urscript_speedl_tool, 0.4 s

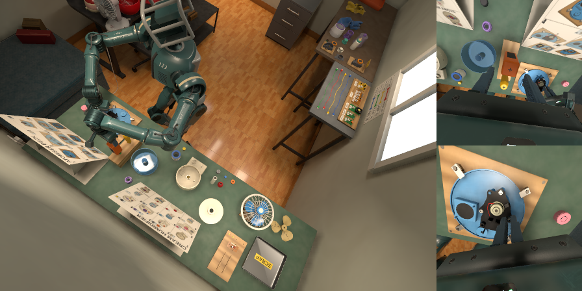R -477 1195 668, 0 100 0, -100 0 4, 8. L -346 1005 420, 0 100 1, -85 0 53, 62. Base. Camera 1273, 17 91 39, 98 -18 0

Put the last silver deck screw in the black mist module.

speedl(in_tool([0.000, 0.000, 0.008, 0.00, 0.00, 0.00]), a=5) # right
rq_move(239) # right
speedl(in_tool([0.000, 0.000, 0.000, 0.00, 0.00, 0.00]), a=5) # left
rq_move(111) # left
set_base([0.000, 0.000, 0.000])
